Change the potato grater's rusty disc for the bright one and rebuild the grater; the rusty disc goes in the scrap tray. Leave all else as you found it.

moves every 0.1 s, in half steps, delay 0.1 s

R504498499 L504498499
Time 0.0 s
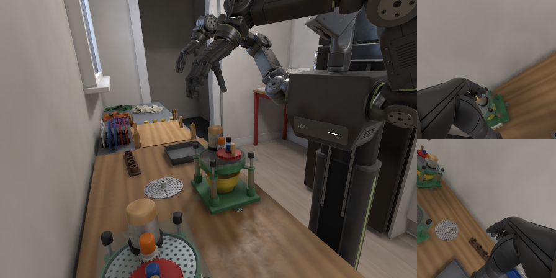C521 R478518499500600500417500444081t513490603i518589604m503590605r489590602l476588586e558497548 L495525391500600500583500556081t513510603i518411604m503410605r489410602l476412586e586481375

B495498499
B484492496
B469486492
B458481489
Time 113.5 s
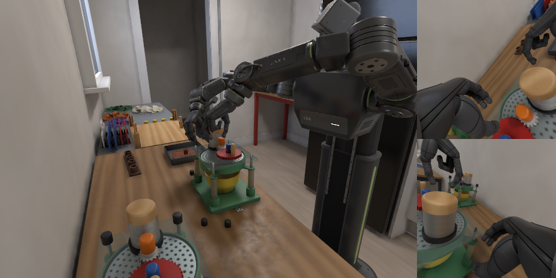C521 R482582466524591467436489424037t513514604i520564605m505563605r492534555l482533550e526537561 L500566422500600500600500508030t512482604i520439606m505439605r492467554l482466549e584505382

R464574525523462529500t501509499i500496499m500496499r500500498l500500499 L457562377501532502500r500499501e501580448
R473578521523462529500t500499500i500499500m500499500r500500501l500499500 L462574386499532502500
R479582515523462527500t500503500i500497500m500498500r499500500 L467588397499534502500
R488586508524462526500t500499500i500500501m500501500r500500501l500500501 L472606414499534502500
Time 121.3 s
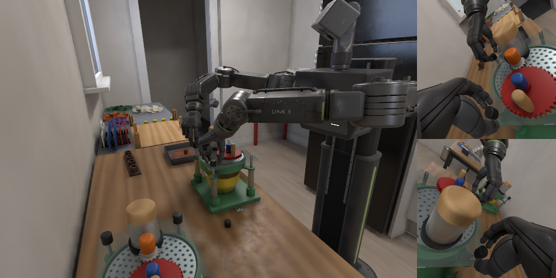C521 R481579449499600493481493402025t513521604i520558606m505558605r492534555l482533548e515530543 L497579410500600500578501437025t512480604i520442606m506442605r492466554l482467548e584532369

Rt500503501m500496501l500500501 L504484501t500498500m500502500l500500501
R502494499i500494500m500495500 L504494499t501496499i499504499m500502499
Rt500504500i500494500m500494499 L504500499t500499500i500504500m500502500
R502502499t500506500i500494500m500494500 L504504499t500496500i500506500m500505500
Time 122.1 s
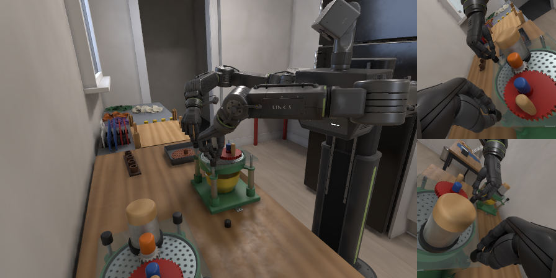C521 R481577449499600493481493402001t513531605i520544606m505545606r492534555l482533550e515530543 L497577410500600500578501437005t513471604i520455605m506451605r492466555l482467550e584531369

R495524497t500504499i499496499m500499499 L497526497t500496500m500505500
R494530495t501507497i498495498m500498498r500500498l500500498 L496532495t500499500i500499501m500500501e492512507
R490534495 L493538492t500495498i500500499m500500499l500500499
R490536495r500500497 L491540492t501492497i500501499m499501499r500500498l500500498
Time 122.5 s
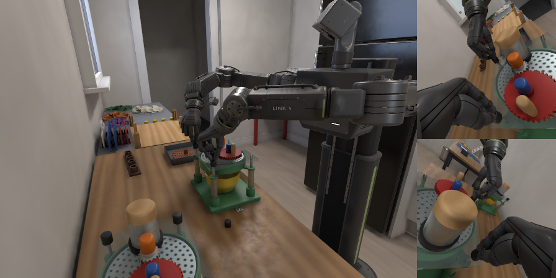C521 R481578449499600492481492402000t513534605i520542606m505542604r492534555l482533549e515531542 L497578410498600501578502437000t513469605i519459605m506457604r492466555l482467550e583532369

R491536497m500499500l501500498
Re499500498 Lm500501500r500500497l500500498
Rr500500498l500501498 Ll500500498
hold
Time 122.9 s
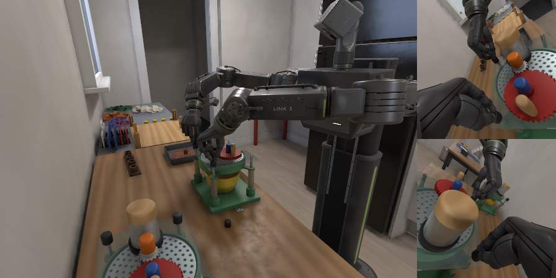C521 R481578449498600492481492402000t512533604i520542605m505542604r492534552l483533547e514531541 L496578410498600501578502438000t512469604i520459604m505458604r492466553l482467548e583533370

Lr500499498l500499498
hold
R491532498r500501499 L494534493t501492498
R498512501t501502499i500501500m500504501r500501500 L501514496t501497499i500496501m500495501r500500501l501500501
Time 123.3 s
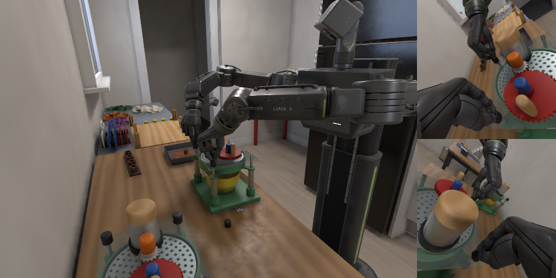C521 R481578449498600492481492402000t512533604i520542605m505542604r492534551l482534546e515530541 L496578410498600501578502438000t512469604i520459604m505458604r492466551l482466546e583533370

R505488503t501492500i501506500m500513501r500500503l500500501 L507492496t501506500i501488502m500488502l501501502
R509464508t501486501i502517501m501518502 L511468488t501512500i501482501m500483501r500500502l500501502
R518444518t501486501i501520500m500515501r500500503l500500501 L516452478498502499500t500513501i501483501m500485501
R539442547502500499500l500500501 L531464449498506501500t500508500i499488499m500491500r500500502l500500501
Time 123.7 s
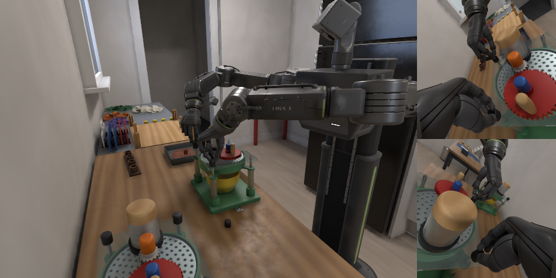C521 R481577449499600493481493402011t512527604i520547606m505553605r492534553l482534546e515530542 L497577409500600501578501437013t513474604i520450606m505447605r492466552l482467547e584531369

R563458577i499506499r500500502l500500501 L545498422498512501500i499496500m500497500l500500501e539512461
R573482599504500501500i499501500l500500501 L549544404500518500500r500500502l500500501e541540456
R576502607l500500501 L542580404500520500500t500501500l500500501e537554462
R574522609506500498500r500499501l501499502 L530608426500520500500l500500501
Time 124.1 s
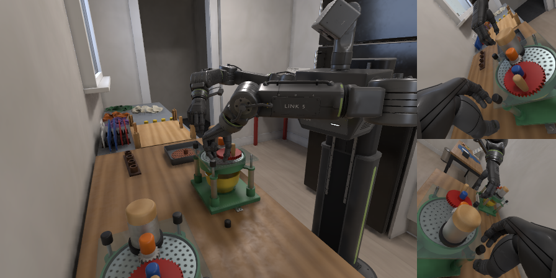C521 R488570459499600494481494402030t513518605i520561605m505561605r492534555l482534548e521529553 L502575399499600500575500433030t513481604i520439605m505439605r492466554l482467548e590532363

R574540607 L521624450500520500500r500500501l500500501
R566564595506498498500l500500501 L513634475500520500500
R557590579l500500501 L507636489500520500500
R539612553506498498500 L505622496500518500500e482568522
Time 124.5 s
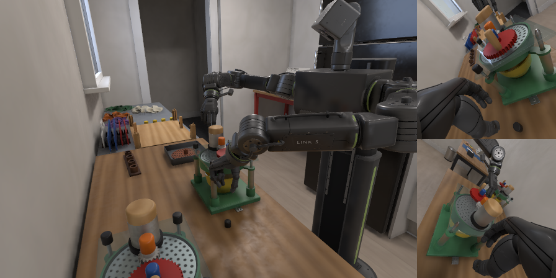C521 R499575476499600496481495402031t513518605i520561606m505561605r492534556l482533549e533538568 L505593389500600500566501425030t513482604i520439606m505439605r492466555l482467549e592543360

R524626532506500498500 L504600499498514501500
R513634515 L502564499
R508634506504500501500
R505616503504500501500 L502510501500502500500
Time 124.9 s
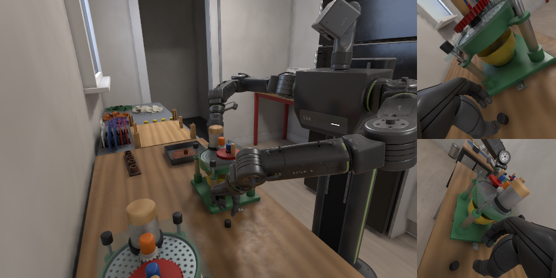C521 R504594483500600498481498402031t513518605i520561606m505561605r492533556l482533550e539542573 L506611389500600500560500420030t513482604i520439606m505439605r492466555l482467550e590553363

R505594503
R504558501
L504498499
R504510499
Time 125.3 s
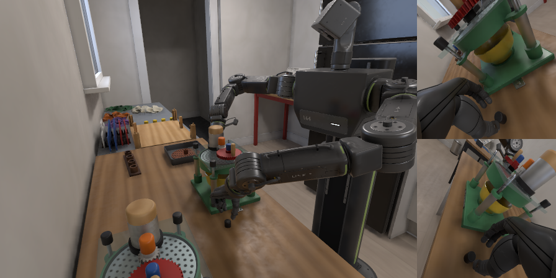C521 R504611483500600500481500402031t513518605i520561606m505561605r492533556l482533550e536543571 L506612389500600500559500419030t513482604i520439606m505439605r492466555l482467550e590554364

hold
hold
hold
R502514499 L502516499
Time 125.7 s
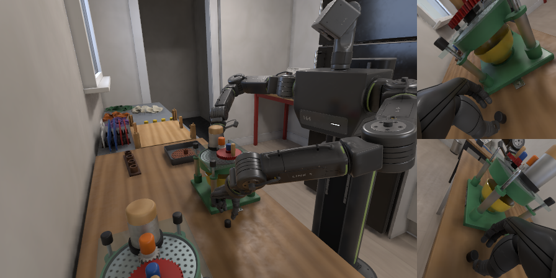C521 R504612483500600500481500402031t513518605i520561606m505561605r492533556l482533550e536544571 L506612389500600500559500419030t513482604i520439606m505439605r492466555l482467550e590554364

R501530498 L502532499
R501540498 L502542499
R502540499t500503500i500496500m500497500 L502540499t500497500i500504500m500503500
R502534499t500509500i500491500m500491500 L502534499t500492500i500509500m500508500
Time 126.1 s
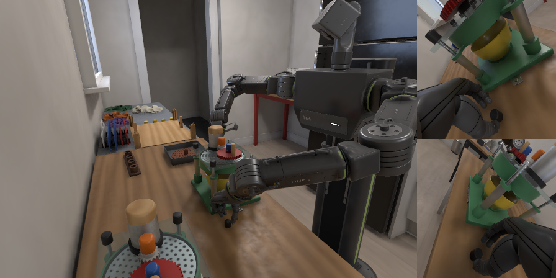C521 R504617483500600500481500402030t513518605i520561606m505561605r492533556l482533550e534544569 L506617389500600500559500419030t513482604i520440606m505439605r492466555l482467550e589556365

R502526501t500508500m500493500 L502526499t500489500i500511500m500512500
R502516499t500506499i500497499m500497499r500500499l500500499 L504516501t500495499i500503499m500502499
Rt499500500i500497500m500498500l501500500 Lt501492497i499504498m500502498r500500498l501500499
R502502499t500502499i500497499m500498499 Lt501488496i499504498m500503498l501500498
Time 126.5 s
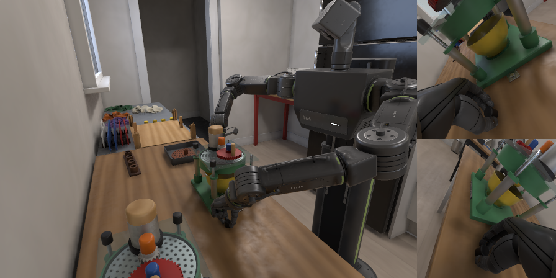C521 R504621483500600500481500402016t513525604i520554605m505554605r492533555l482533550e533544568 L506621389500600500559500419015t513475604i520448605m505446605r492466555l482467550e589559366

Rt501507498i499494499m500496499r500501499l500500499 Lt501492498r500500498
Rt502512496i499494498m500495498r500500497l500500498 L502500499t500495499i500503499m500503499r500500498l500500498
Rl500500498 Lr500500498l500500498
Rt501511497i499494498l500500498 Lr500500498
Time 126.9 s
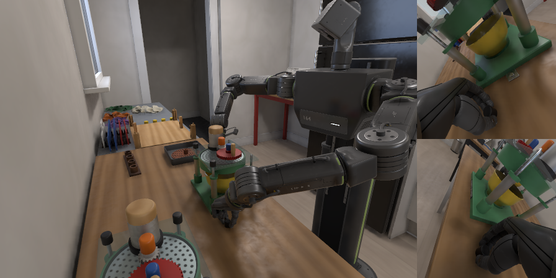C521 R504621483500600500481500402013t513526604i520552605m505552605r492534553l482533548e533545568 L506621389500600500559500419013t513473604i520448605m505447604r492466552l482467547e589559366

Rr500500498l500500498 Lr500500498l500500498
R504484499r500500498 L504486499
R504456499r500500498l501501498 L504460501m500502500r499500498l500499498
R504420499 L515428502500502500500
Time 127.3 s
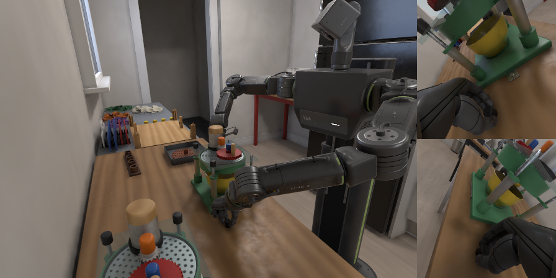C521 R504620483500600500481500402013t513527604i520552605m505552605r492533551l482533546e533545568 L506620389500600500559500419014t513474604i520448605m505447604r492466550l482467545e589559366

R504388499r500500498l500500498 L531398505500506500500e525440465
R505366494 L556388506500510500500t501494499m500503499r500499499l500499499
R509356487 L583392511500512500500t501492498i499504499m499504498
R516358470r499501499l500501499 L601402516500514500500t501491497m499505498r500499499
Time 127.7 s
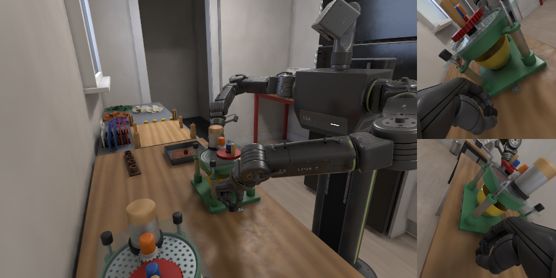C521 R504603483499600500481500402013t513527604i520552605m505552605r492533549l482533544e537543572 L511605390499600499556500417014t513473604i520448605m506446605r491465549l482465544e593551361

R526368448 L611410521502514499500t501490497i499505499r500499499
R536382425e451458454 L605412537502516499500r500499499e570454460
R542396404e435444436 L588412557501516498500r500499499e549452477
R542422404r500501499l500501499 L559410580501516498500e517452493
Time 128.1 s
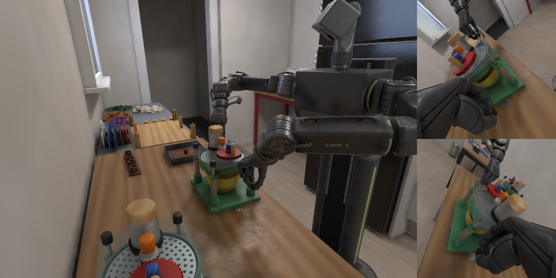C521 R508582474499600500481500402013t513527604i520552605m505552605r491534548l482534543e534540570 L527591394499600499550500413013t513473604i520448605m505447604r492464548l482465543e606543352

R536454418 L529414598501516498500e479452513
R527480444 L506416611501514498500
R516494468 L487422619502514499500
L484444607500514500500t500493498m500504499
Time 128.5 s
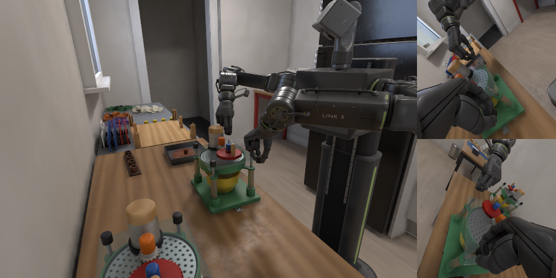C521 R513574462500600501481501402013t513527604i520552605m505552605r492535547l482535543e525532559 L531577409500600500542500409013t513473604i520448605m505447604r492464547l482465543e606535352

R505498496 L487484581500512500500t500495499i500504499m500503499
L492512550500508500500t500494498
hold
L500510508i499503499
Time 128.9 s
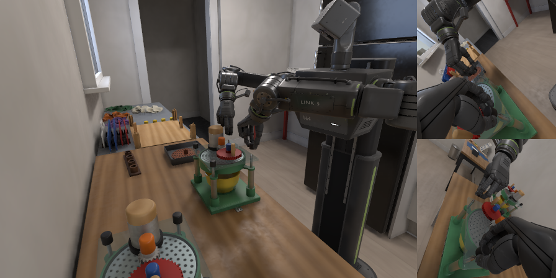C521 R514574461500600500481500402013t513527604i520552605m505552605r492535547l482535543e524531558 L529574422500600499537499407013t512473604i520448605m505447605r492464547l482465543e597532358

hold
hold
hold
hold
hold
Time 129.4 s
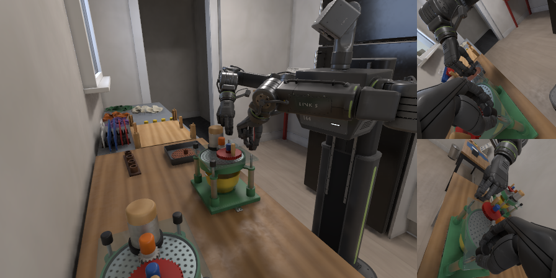C521 R514574461500600500481500402013t513527604i520552605m505552605r492535547l482535543e524531558 L528575423500600500537500407013t512473604i520448605m505447605r492464547l482465543e596532358

R502500501 L502500499
R499500504 L502502499
R499502504 L502504499
R499506504
R501510502 L502504499
R502512499 L502506499
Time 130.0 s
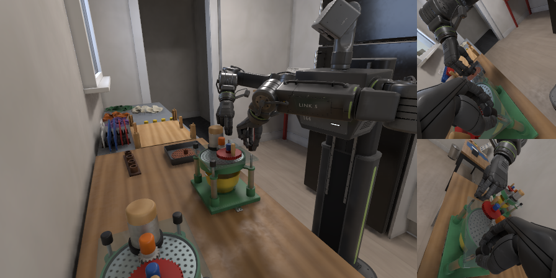C521 R513575461500600500481500402013t513527604i520552605m505552605r492535547l482535543e525532559 L528575423500600500537500407013t512473604i520448605m505447605r492464547l482465543e596533358

R502512499 L502510499
R504512499 L502512499
R504512499 L504514499
R504512499 L504514499
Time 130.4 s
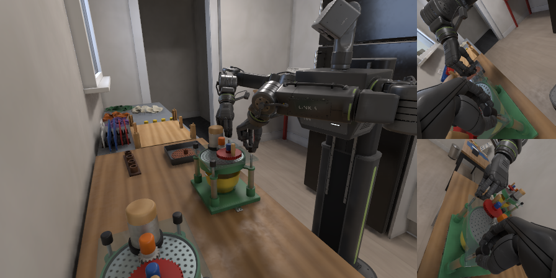C521 R513577461500600500481500402013t513527604i520552605m505552605r492535547l482535543e525532559 L528577422500600500537500407013t512473604i520448605m505447605r492464547l482465543e596534358

R502512501 L504514499e500502500
R502512501 L502514499
R502512501 L502512499
R502512499 L502512501
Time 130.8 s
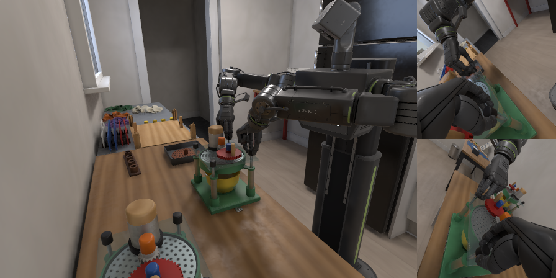C521 R513579462500600500481500402013t513527604i520552605m505552605r492535547l482535543e525533559 L528579422500600500537500407013t512473604i520448605m505447605r492464547l482465543e596534358

R502510499t501505499i499496499m500498499r500501500 L504512499t500497499i500502499m500502499
R502508499t500499500i500499500m500499500r500500499 L504510499t499500500i500500501m500501500
Ri500501500m500501500r500499500 Lt500501500i500499500m500499500
Rt500499500i500502500m500502500r500499500 Lt500501500i500498500m500498500
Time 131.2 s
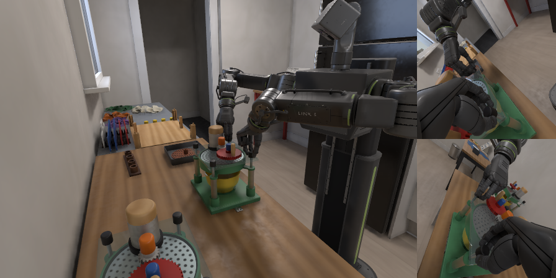C521 R513581462500600500481500402014t513526604i520552606m505552605r492535547l482535543e524534559 L528581422500600500537500407014t512474604i520448605m505447605r492464547l482465543e596535358

Rt500499500i500502500m500503500 Lt500502500i500497500m500497500
Rt500497500i500503500m500503500r500501500 Lt500503500i500497500m500497500
Rt500495500i500505500m500504500r500500503l500499503 Lt500504500i500496500m500497500r500500501l500500501
Rt500496500l500499502 Lr500500503l500501503
